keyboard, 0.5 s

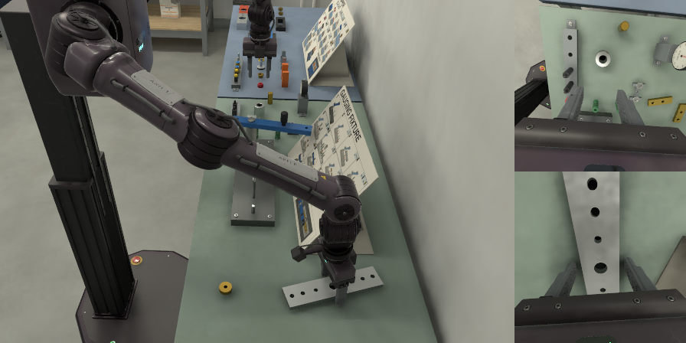R 202 876 639, 8 100 3, -29 0 96, 72. L 25 713 1386, 0 100 0, 100 0 -3, 50. Base. Camera 1754, 2 64 77, 100 -3 0

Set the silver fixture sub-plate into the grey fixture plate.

R> a1 f1 x27 L> a1
